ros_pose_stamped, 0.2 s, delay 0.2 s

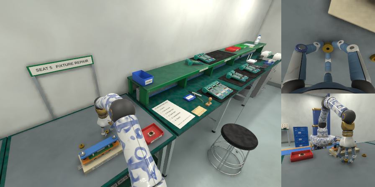R 641 -63 15, 1 0 -100, 19 98 0, 26, tips 0 -22 146, 17 10 146, -18 10 145. Base. Camera 13 99 723, 68 -49 -54, -58 -81 0
pose: {position: {x: 0.6411, y: -0.0630, z: 0.0154}, orientation: {x: 0.097, y: 0.995, z: 0.000, w: 0.003}}
gripper: {position: 0.0256}
thumb: {thumb_x: 0.0000, thumb_y: -0.0221, thumb_z: 0.1460}
index: {index_x: 0.0173, index_y: 0.0098, index_z: 0.1459}
middle: {middle_x: -0.0178, middle_y: 0.0100, middle_z: 0.1453}
base: {forward: 0.0000, left: 0.0000, turn_left: 0.000}

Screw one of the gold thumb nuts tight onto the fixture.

pose: {position: {x: 0.6393, y: -0.0633, z: 0.0433}, orientation: {x: 0.035, y: 0.999, z: -0.001, w: 0.006}}
gripper: {position: 0.0095}
thumb: {thumb_x: 0.0000, thumb_y: -0.0146, thumb_z: 0.1437}
index: {index_x: 0.0081, index_y: 0.0048, index_z: 0.1417}
middle: {middle_x: -0.0086, middle_y: 0.0049, middle_z: 0.1421}
base: {forward: -0.0001, left: 0.0000, turn_left: 0.000}
